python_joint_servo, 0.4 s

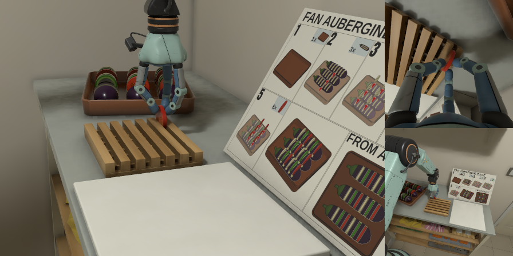R joints 6 38 91 1 44 -7, 536 -62 61, 0 0 -100, 100 0 0, 17, tips 0 -16 147, 15 9 146, -14 8 147. Torso joints 289. Base. Camera 246 -970 346, 34 88 -33, 93 -36 2
arm.servo_j([0.112, 0.666, 1.581, 0.020, 0.773, -0.127])
arm.gripper.move(0.017)
arm.move_thumb(0.000, -0.016, 0.147)
arm.move_index(0.015, 0.009, 0.146)
arm.move_middle(-0.014, 0.008, 0.147)
torso.move(0.289)
base.move(0.000, 0.000, 0.000)

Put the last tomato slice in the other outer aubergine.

arm.servo_j([0.112, 0.671, 1.582, 0.021, 0.768, -0.128])
arm.gripper.move(0.008)
arm.move_thumb(0.000, -0.014, 0.147)
arm.move_index(0.008, 0.005, 0.147)
arm.move_middle(-0.012, 0.007, 0.146)
